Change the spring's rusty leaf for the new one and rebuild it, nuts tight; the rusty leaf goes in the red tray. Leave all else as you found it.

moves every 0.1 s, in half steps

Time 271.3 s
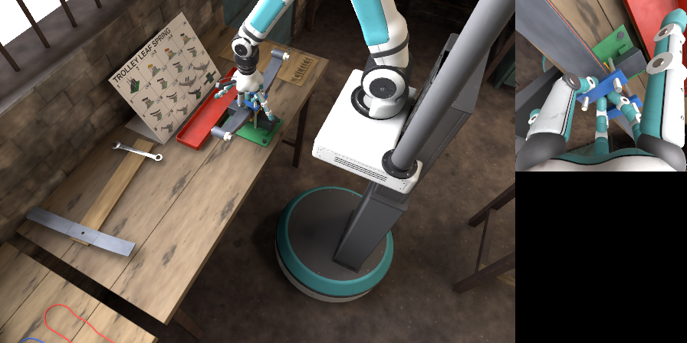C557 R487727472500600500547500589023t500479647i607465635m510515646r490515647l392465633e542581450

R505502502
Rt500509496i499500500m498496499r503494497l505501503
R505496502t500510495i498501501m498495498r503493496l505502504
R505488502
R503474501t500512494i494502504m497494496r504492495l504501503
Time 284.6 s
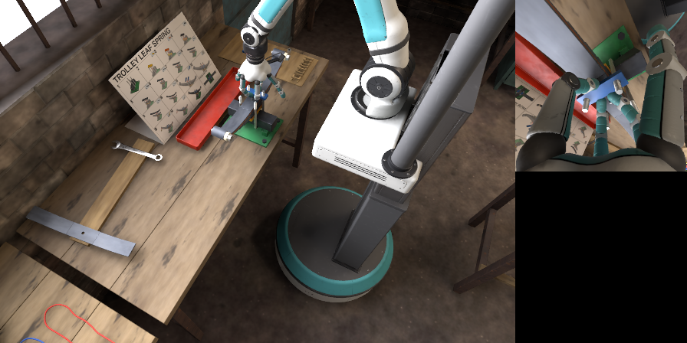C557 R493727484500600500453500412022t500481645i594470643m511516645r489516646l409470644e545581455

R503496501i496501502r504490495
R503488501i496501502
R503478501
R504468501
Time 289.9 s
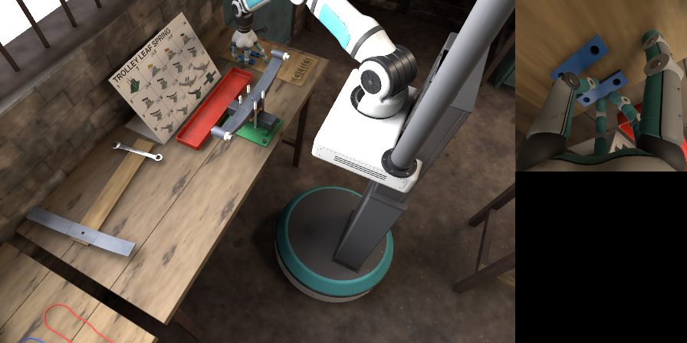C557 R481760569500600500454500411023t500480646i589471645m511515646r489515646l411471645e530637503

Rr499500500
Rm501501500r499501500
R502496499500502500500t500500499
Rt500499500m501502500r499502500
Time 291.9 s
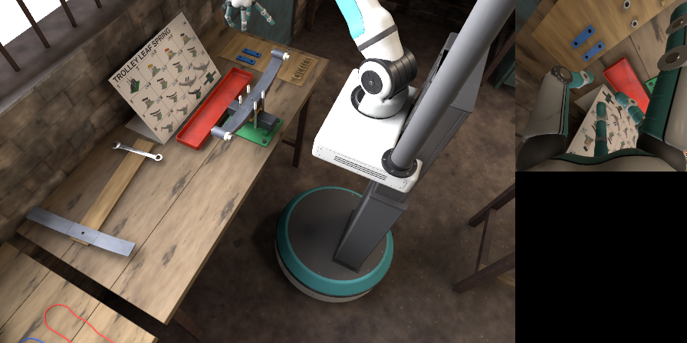C557 R480708559500600501453500412049t500468646i612464629m519526647r481526647l390464632e539602487

R489476394
R490490391
R490496391
R490498391
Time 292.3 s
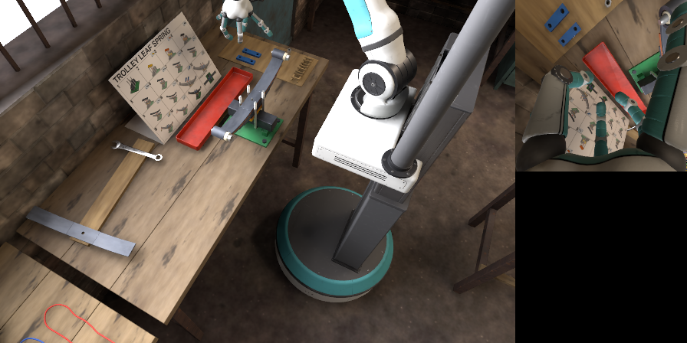C557 R477705535500600501453501412049t500468646i612464629m519526647r481526647l390464632e541591474

R490498391
R490498391
R490498391
R490498391
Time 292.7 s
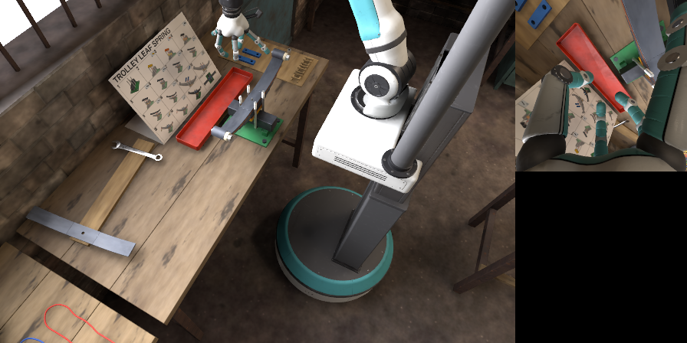C557 R474705511500600501453501412049t500468646i612464629m519526647r481526647l390464632e543584462

R492498391
R491498393
R491498393
R491498393
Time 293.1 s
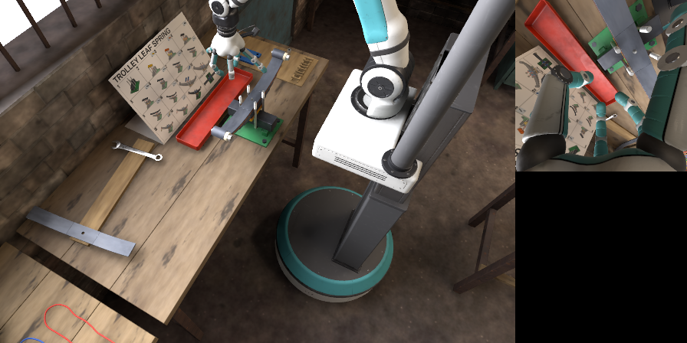C557 R471705487500600501453501412049t500468646i612464629m519526647r481526647l390464632e545580452

R491498393
R491498393
R491498393
R491498393
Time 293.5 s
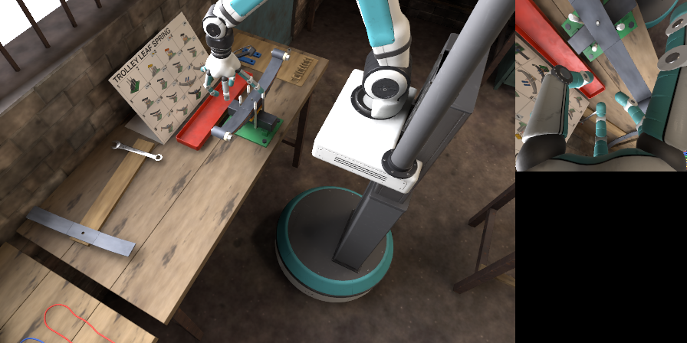C557 R469705463500600501453501412049t500468646i612464629m519526647r481526647l390464632e546578443

R493500393
R492500395
R492502401
R493506412
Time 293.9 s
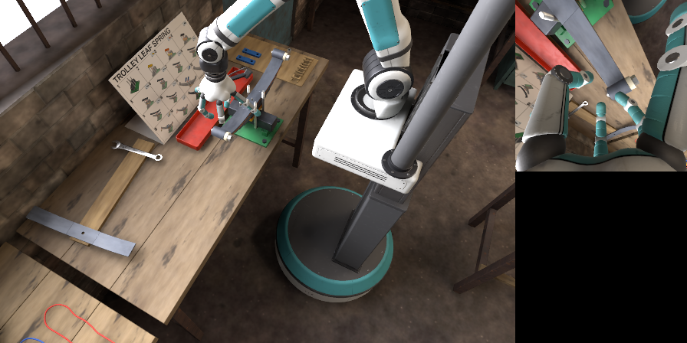C557 R466706439500600501453501412049t500468646i612464629m519526647r481526647l390464632e545578436

R496510438
R499512466
R502508487
hold
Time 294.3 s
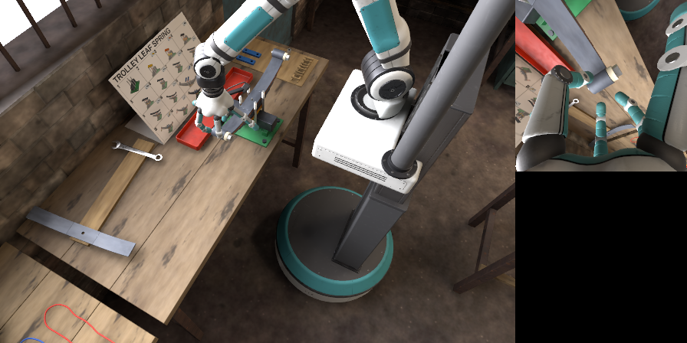C557 R465708430500600500453501412049t500468646i612464629m519526647r481526647l390464632e543579433

hold
hold
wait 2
R503498503
hold
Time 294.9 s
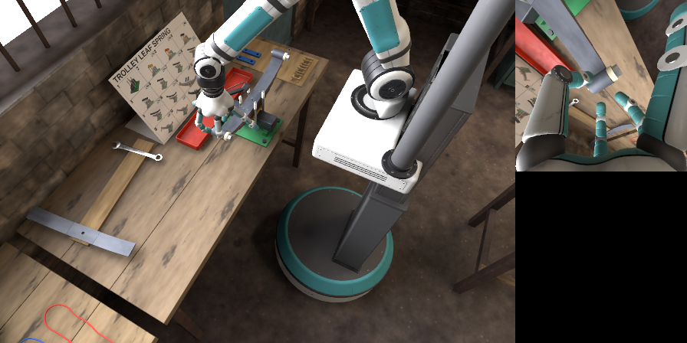C557 R465708430500600500453500412049t500468646i612464629m519526647r481526647l390464632e543579433

R503498503
hold
hold
R502514499
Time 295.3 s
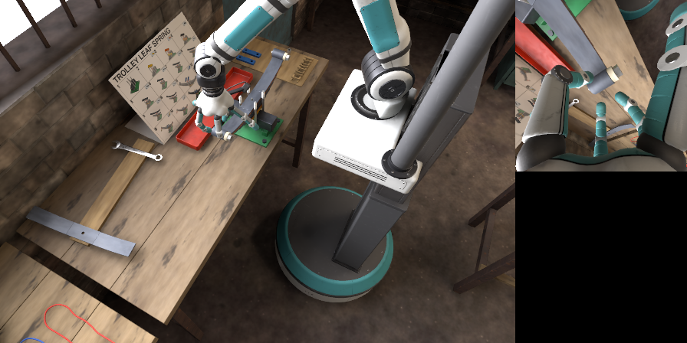C557 R465709430500600500453500412049t500468646i612464629m519526647r481526647l390464632e543579433

R500528500
R500532500
R503530501
R504526501
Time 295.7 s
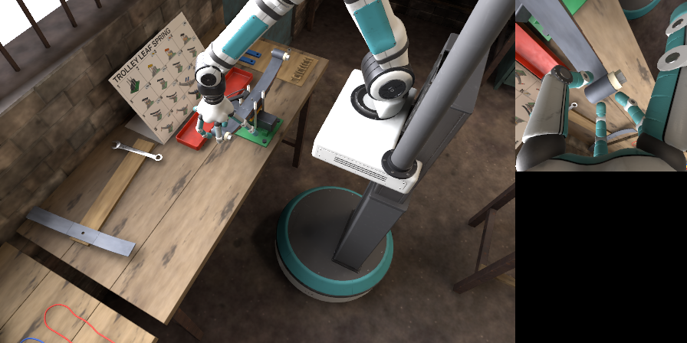C557 R465716430500600500453500412049t500468646i612464629m519526647r481526647l390464632e538582433

R504520501
R503510501
hold
R503498501
hold
Rt500501500m498498500r501498500l497499497
Rt500505500m496495500r503495500
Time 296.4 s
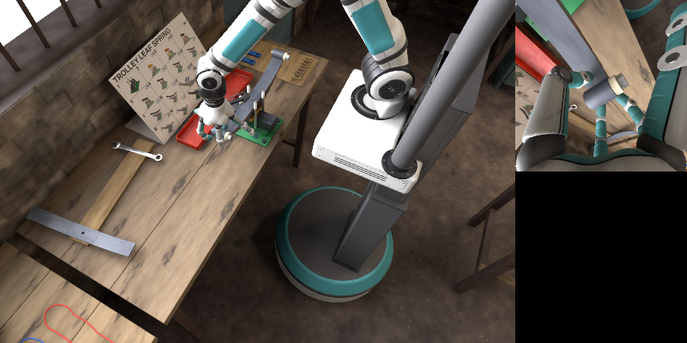C557 R465718430500600500453500412048t500468646i612464629m519525647r481526647l390464632e536583432

hold
Rt500505500m496495499r504496499
Rt500505500m496495499r504495499
Rt500504500m497495500r503496500
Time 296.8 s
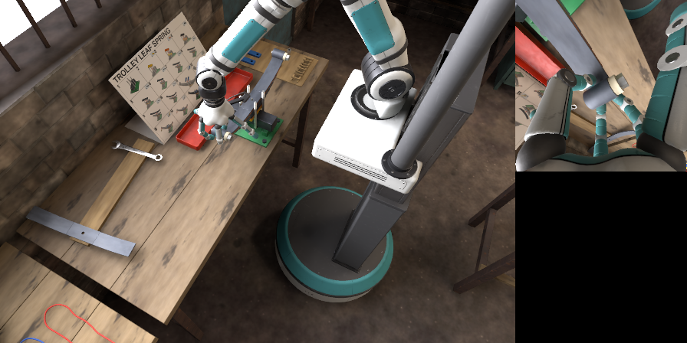C557 R465718430500600500453500412034t500475646i612464629m514520647r485521646l390464632e536583432

Rt500505500m500499500r503496500
Rt500505500m501501500r499501500
Rt500501500m499498499r501498499
Rt500510494i498500502m492489494r507490494l499499499
Rt500520487i495501504m486480488r513481488l501500501
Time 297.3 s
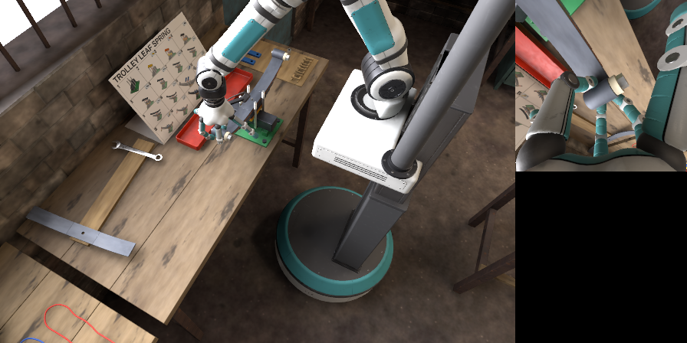C557 R465718430500600500453500412030t500478646i612464630m514519647r486520646l390464632e536583432

Rt500527481i494502505m483476483r516477484l504501504
Ri494502505m487478485r513479486l507502505
R503496501i494502505r511480487l507503506
Ri494502505m491479486r509480487l506502505
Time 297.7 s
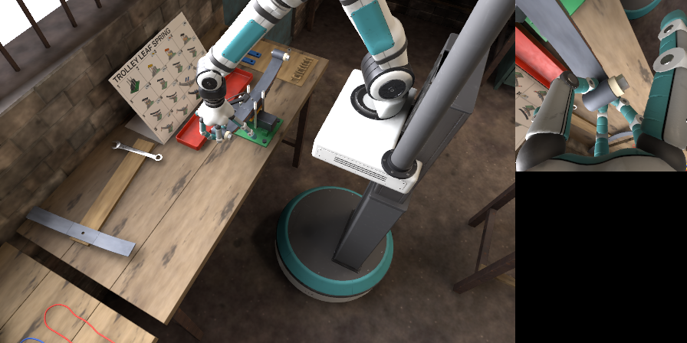C557 R465719430500600500453500412023t500480645i605466635m508517645r491517645l396466637e536583432

Ri494502504l506502504
Ri494502504m491478486r508479487l503501502
Ri494502504m492478486l502501501
Ri493502504l503501502
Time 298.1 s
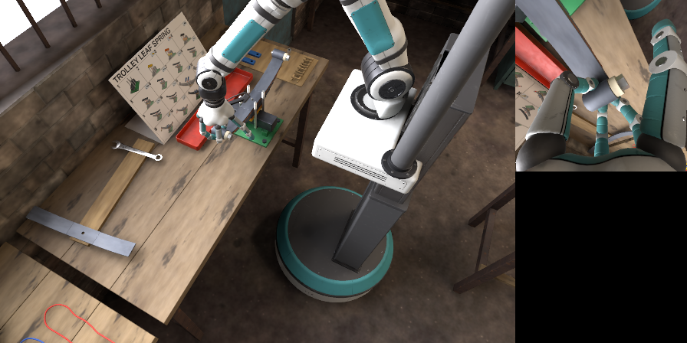C557 R465719430500600500453500412023t500480645i598468640m509517645r491517645l401468640e536583432

Ri493502504r507478487l504501502
hold
Ri496502502m493477486l503501501
Rt500526483i497501501r507478487l503501502
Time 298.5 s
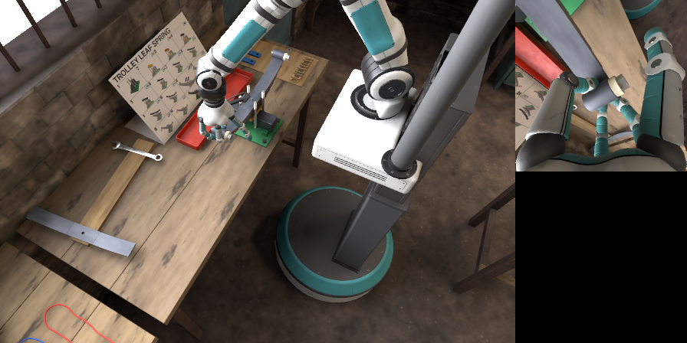C557 R465719430500600500453500412022t500480645i591470644m509516645r491517645l406469643e536583432

R503494501i497501501r506478487l504501502
hold
R502494499m494477486l502501501
Rt500526482r505478487l502501501
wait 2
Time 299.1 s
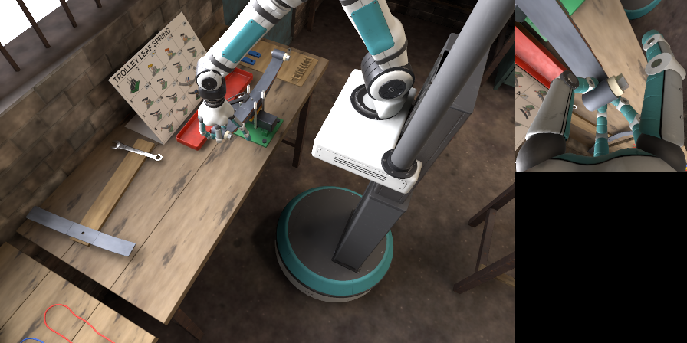C557 R465719430500600500453500412022t500479645i589471645m509516645r491516645l410471645e536583432

R503488501t500527482m495477487
R505482502
R506476504m496477487r504478488l501500500
R506474506
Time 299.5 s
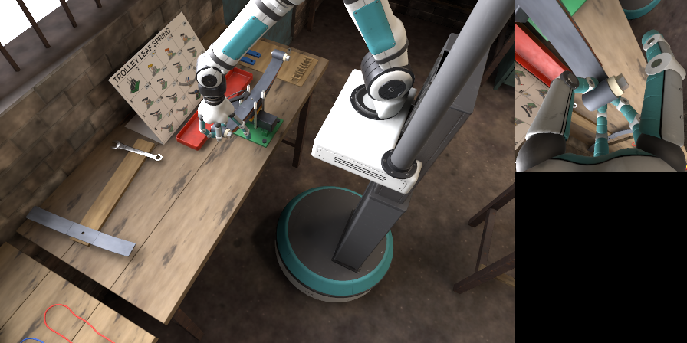C557 R465716430500600500453500412022t500480645i589471645m509516645r491516645l411471645e538582433

R506472506
R507470508t500528481m497477487r503478488
R507470508
R507468508
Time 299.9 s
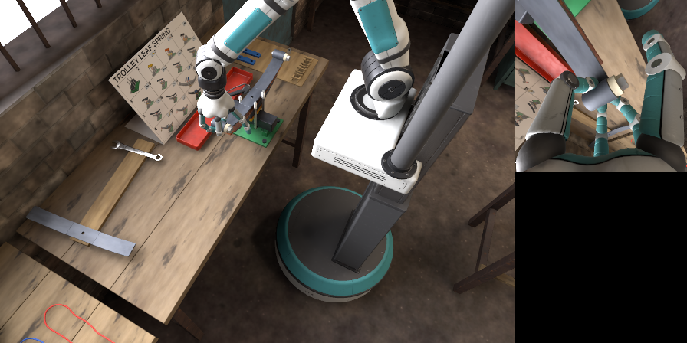C557 R465710431500600499453499412022t500479645i589471645m509516645r490516644l411471645e542580433

R509470508
R510470509t500528481m498477488r502478489
R508472512
R509478514
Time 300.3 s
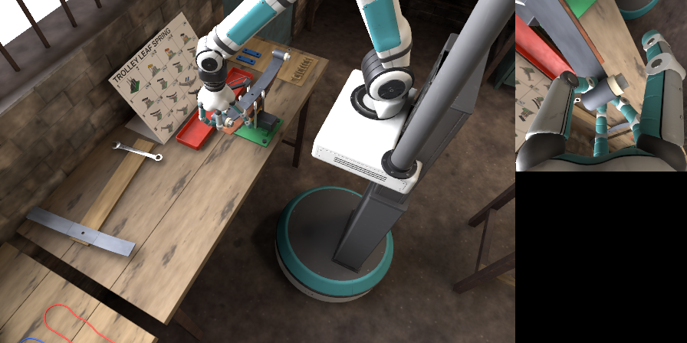C557 R466705432499600499453499412022t500478646i589471645m509515644r490515644l411471645e545578434

R512488517t500528480m499478489r501479490
R515498520
R516502522
R514502523m500478490r500479491
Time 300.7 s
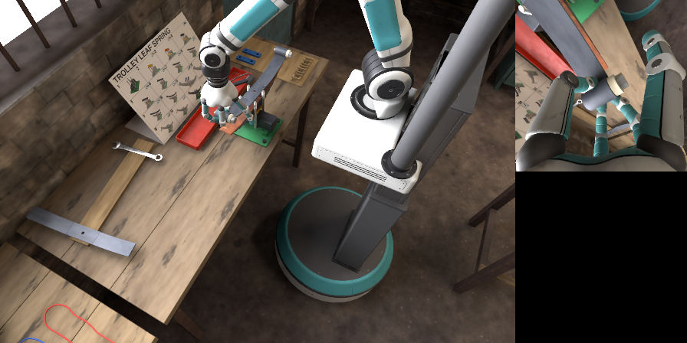C557 R468706436500600499453499412022t500478646i589471645m510515644r490515644l411471645e547577435

R514504523
R517506524
R517506526
R515504525t500529479m501478489r499479490
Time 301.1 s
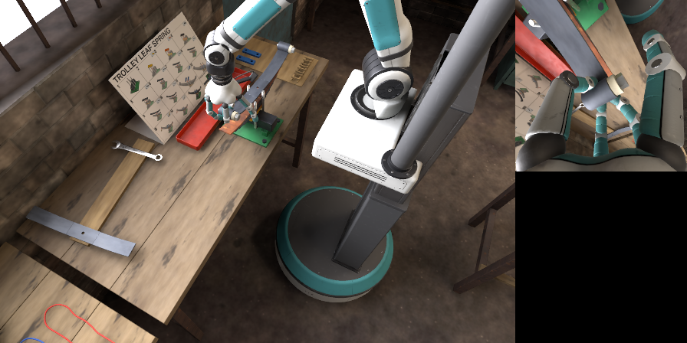C557 R471708441500600499453499412022t500478646i589471645m510514645r490515645l411471645e547577436

R514500523502498499500
R516502522
R517504524
R515506526
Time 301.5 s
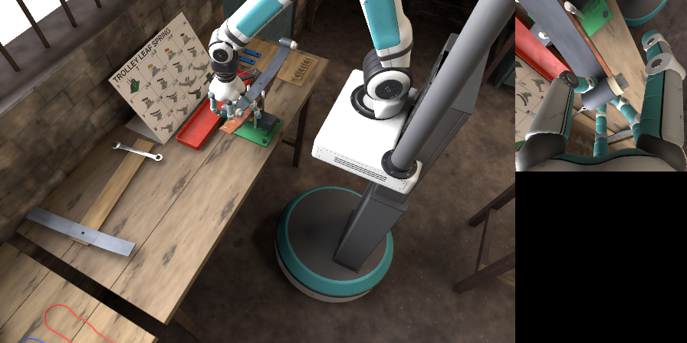C557 R473709445500600499454499411022t500478646i589471645m510514645r490514645l411471645e548577438

R515504525t500529479m502478490r498479490
R514506523
R514506523
R516506522
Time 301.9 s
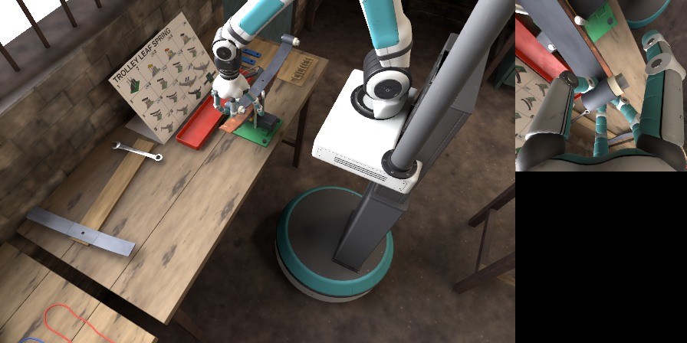C557 R475711450500600500454500411022t500479645i589471645m510515645r490515645l411471645e548577439

R513508519
R509508514m503478490r497479491
R506508506
R504508501
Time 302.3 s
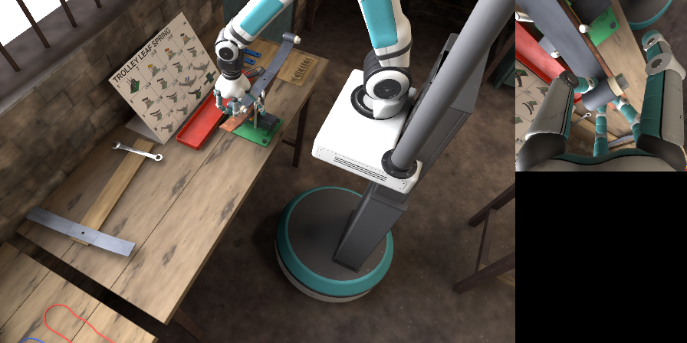C557 R477714452500600500454500411022t500479645i589471645m510515645r490515645l411471645e547578440

R504506501
R504506501
hold
hold
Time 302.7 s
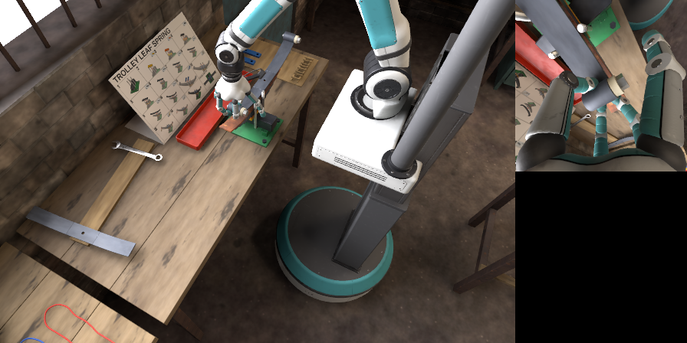C557 R477716452500600500454500411022t500479645i589471645m510515645r489515645l411471645e545578440

Rr496478490
hold
R503494501t500529479m504477489
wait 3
R504500501t500525483m499482491r501483491
Rt500511494m501492497r499492497
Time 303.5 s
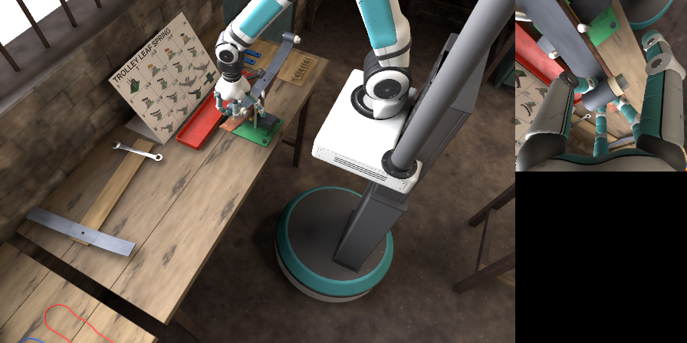C557 R476716452500600500454500411023t500479645i589471645m510515645r489515645l411471645e545578440

Rt500499500m501500500r500499500
Rm501500500r499500500
Rt500499500
Rm501499499r498500499
Rt500499499m502500499r498500499
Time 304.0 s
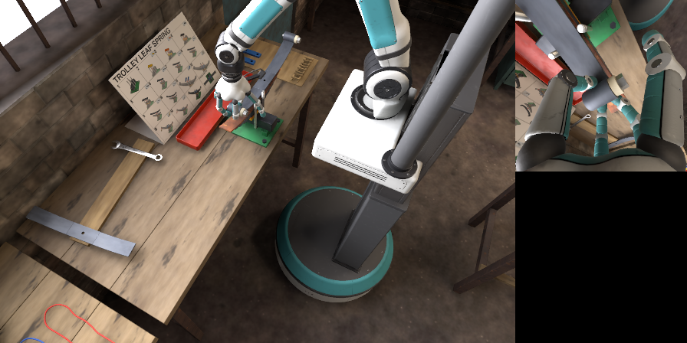C557 R477716452500600500454500411028t500477645i589471645m511518646r489518646l411471645e545578440

Rt500494500i506498497m506505500r494505500l494498497
Rt500489500i513496493m509509500r491509500l485495492
Rt500491501i513496492m510510500r491509500l484495491
Rt500496501i513496492m505505501r496505501l485495489
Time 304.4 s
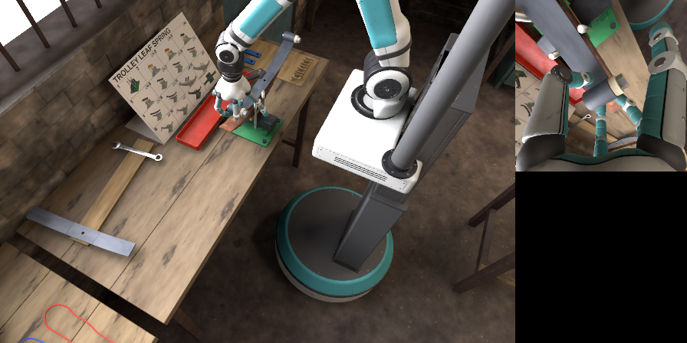C557 R477716452500600500454500411047t500467645i599468640m518525646r481525646l398467639e545578440

Rt500500501i511496492m501502501l490497492
Ri509497493m499499501l493498494
Ri506498495
Ri504499496
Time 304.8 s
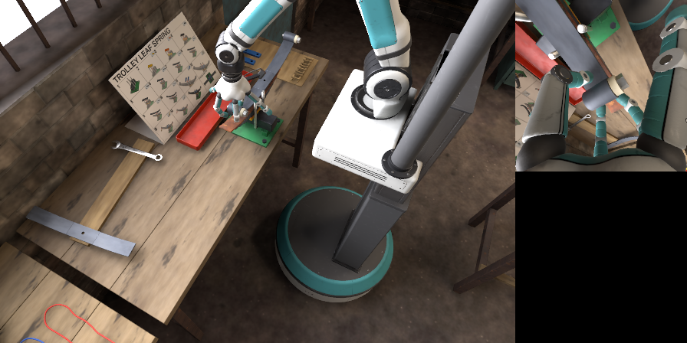C557 R477716452500600500454500411050t500467646i610464632m520527647r480527647l389464631e545578440

Rl498499498
hold
hold
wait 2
R503500501
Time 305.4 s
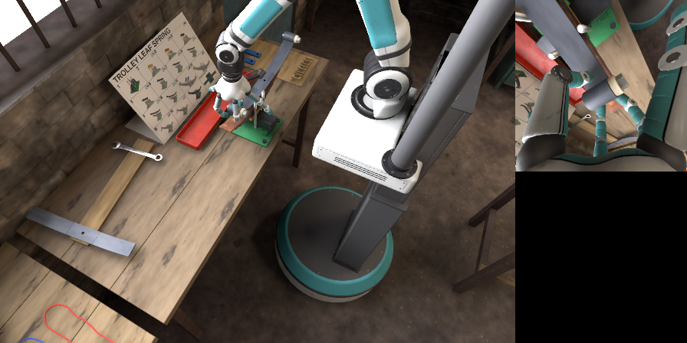C557 R477716452500600500454500411050t500467646i612464629m519526647r480527647l387463629e545578440

hold
hold
R503482501t500499500m501501500r500501500
R504464501t500495500m503504500r498504500
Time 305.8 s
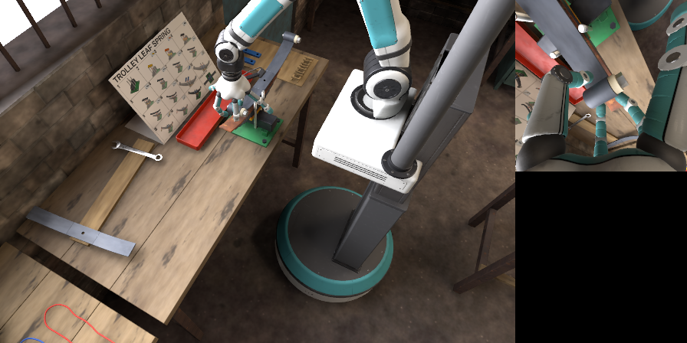C557 R477714452500600500454500411050t500467646i613464629m520527647r480527647l387463629e546578440

R504450501t500494500m504505500r497505500
R506444506500504500500t500495500r497504500
R517452530500526500500
R528466556498550501500
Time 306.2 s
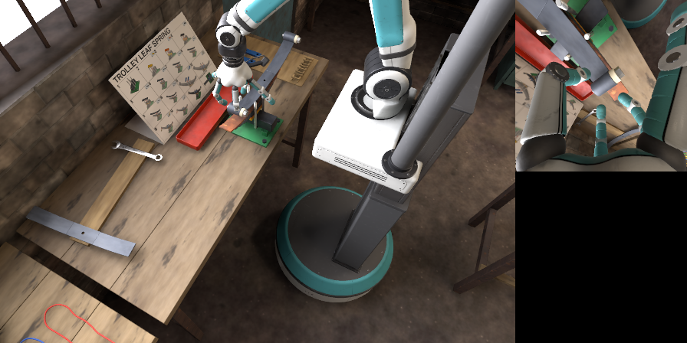C557 R479703456500600500442500419062t500461646i613464629m523531647r477532647l387463629e554575440

R537482570498564501500m500501500
R540492575500570500500
R540496575500570500500
R540498575500570500500
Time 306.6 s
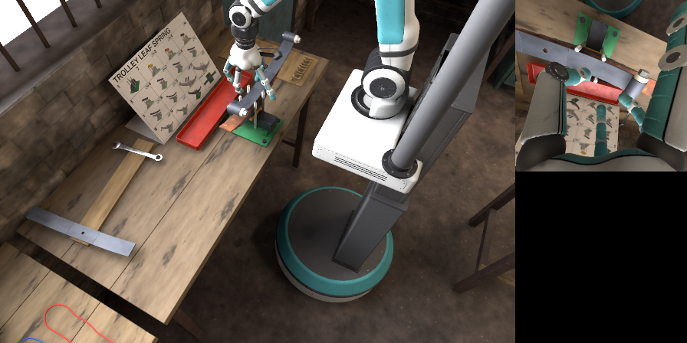C557 R487702472499600499409499459062t500461646i613464629m523532647r477532647l387463629e560574443

R541498577500570500500
R541500577500570500500
R540502575500570500500
R540506575500568500500
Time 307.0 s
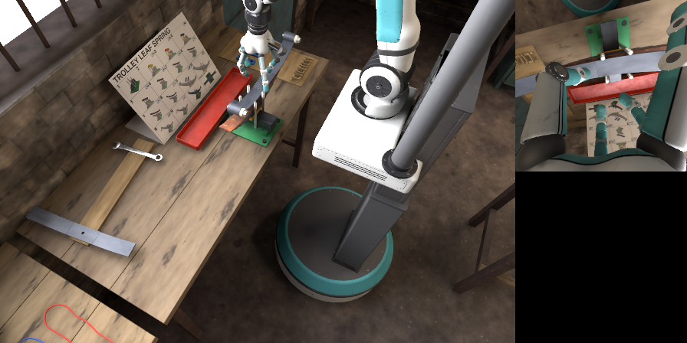C557 R496702489498600499401498512062t500461646i613464629m523532647r477532647l387463629e562573447

R540520573500566500500
R537536566500562500500
R522554539500538500500
R508564512
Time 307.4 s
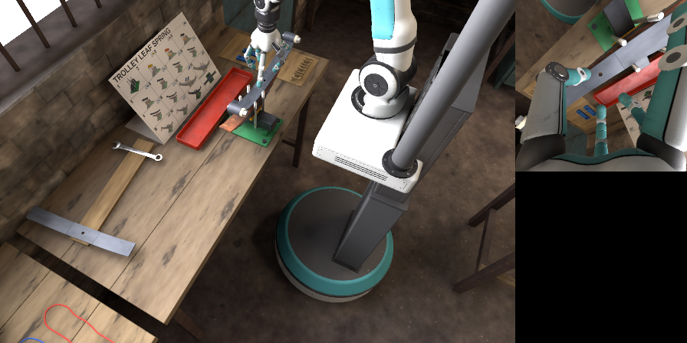C557 R502712500497600498412499547062t500461646i613464629m523532647r477532647l387463629e558576454

R502558499
R501540497
R504518499
R504504499
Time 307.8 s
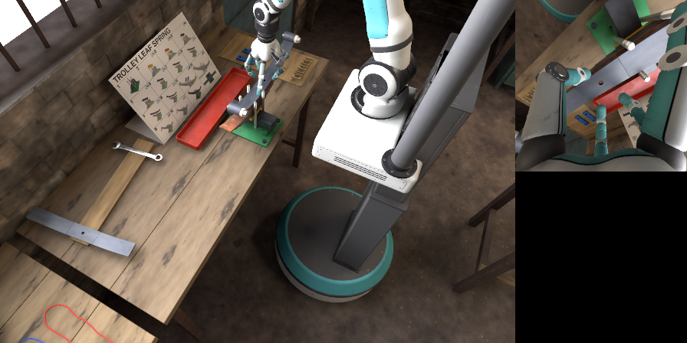C557 R502719500498600499411498546062t500461646i613464629m523532647r477532647l387463629e553579458

hold
hold
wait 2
R503510501
R501522502503500501500
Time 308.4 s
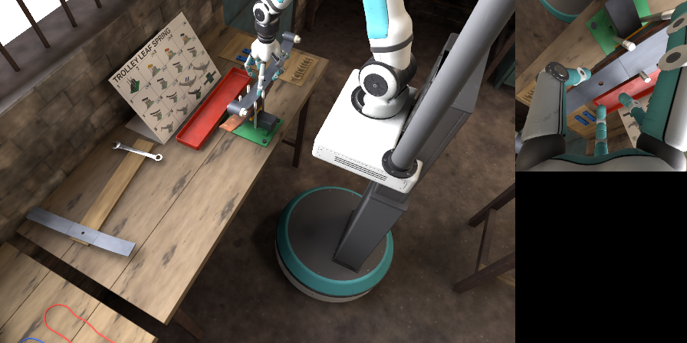C557 R502720500498600499411498546062t500461646i613464629m523532647r477532647l387463629e553579459

R501528502
R500528500502498499500
R503524501
R503516501
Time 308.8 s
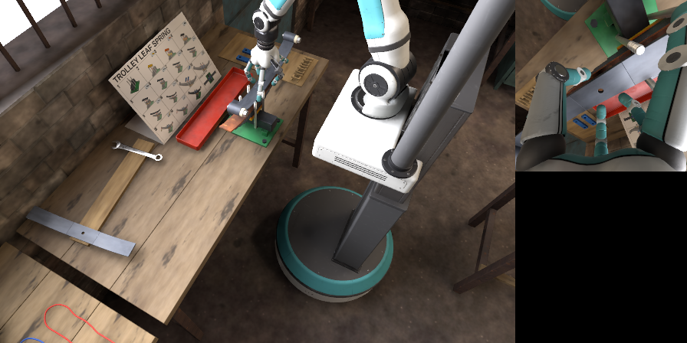C557 R501727501498600500411498545062t500461646i613464629m523532647r477532647l387463629e549582462

R504508499
hold
R502498499
hold
hold
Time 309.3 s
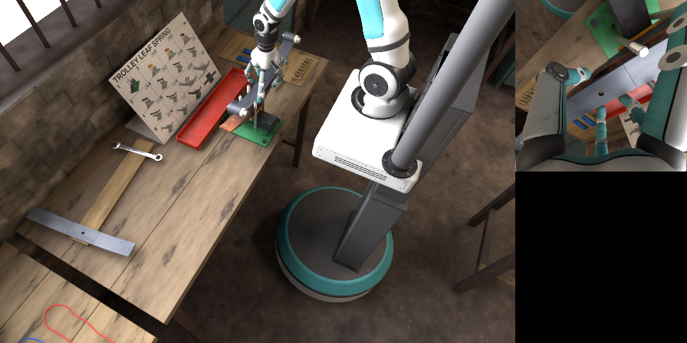C557 R501728501498600501411498545062t500461646i613464629m523532647r477532647l387463629e548582462

hold
Rt500503500m498497500r502497500
Rt500505500m497496500r503496500
Rm497496500r503496500
Rt500505500m497496500r503496500
